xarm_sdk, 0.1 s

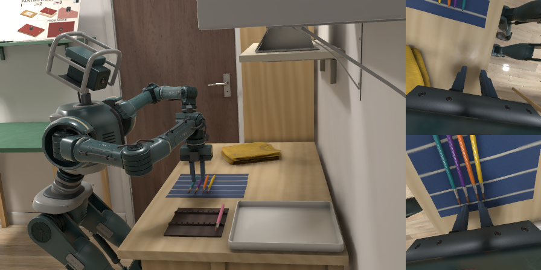R 459 -81 59, 0 1 -100, 100 0 0, 23. L 356 272 109, -1 -27 -96, -100 0 1, 30. Base. Camera 775 -1588 591, -18 95 -24, 98 17 -6
right.set_servo_cartesian([459.4, -81.0, 59.3, 179.7, -0.4, 90.0])
right.set_gripper_position(175)
left.set_servo_cartesian([356.0, 272.1, 108.8, 179.7, -15.4, -89.9])
left.set_gripper_position(230)
base.move(0.0, 0.0, 0.0)

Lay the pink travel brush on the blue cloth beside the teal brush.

right.set_servo_cartesian([481.7, -129.5, 64.8, 179.8, -0.2, 89.9])
right.set_gripper_position(179)
left.set_servo_cartesian([356.2, 272.1, 109.5, 179.7, -15.4, -89.9])
base.move(0.1, 0.1, 0.0)
